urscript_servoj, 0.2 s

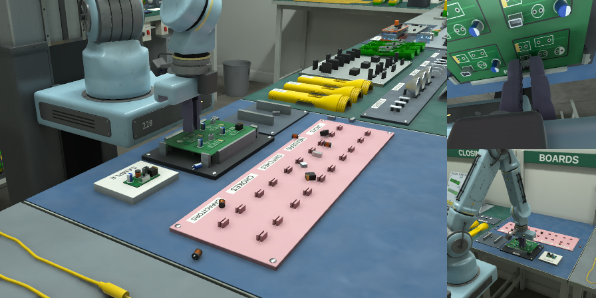R joints 26 26 3 139 -10 17 -22, 369 -133 43, 0 -1 -100, 0 -100 1, 8. Torso joints 487. Base. Camera 839 -766 319, -50 78 -38, 84 54 0
servoj([0.4466, 0.4621, 0.0498, 2.4201, -0.1783, 0.2979, -0.3775])
rq_move(225)
set_torso([0.487])
set_base([0.000, 0.000, 0.0000])

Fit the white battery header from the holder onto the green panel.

servoj([0.4468, 0.4698, 0.0482, 2.4205, -0.1772, 0.2886, -0.3755])
rq_move(255)
